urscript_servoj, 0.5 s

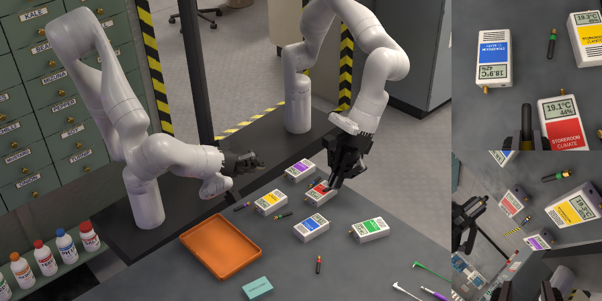R joints -45 20 -34 110 -45 73 170, 410 -196 163, 0 82 -57, -68 -42 -60, 25. L joints 23 35 0 79 -32 63 93, 525 -20 81, -7 -48 -88, -98 19 -2, 8. Camera 1182 -836 971, -65 47 -60, 65 76 -10
servoj([-0.7861, 0.3519, -0.5890, 1.9236, -0.7811, 1.2797, 2.9725]) # right
rq_move(182) # right
servoj([0.3954, 0.6025, 0.0056, 1.3751, -0.5572, 1.0998, 1.6177]) # left
rq_move(232) # left

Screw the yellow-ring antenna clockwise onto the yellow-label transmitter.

servoj([-1.0346, 0.4620, -0.9701, 1.9158, -0.6361, 1.1528, 3.0640]) # right
servoj([0.3621, 0.5168, -0.0716, 1.5582, -0.7283, 0.9608, 1.6754]) # left
rq_move(255) # left
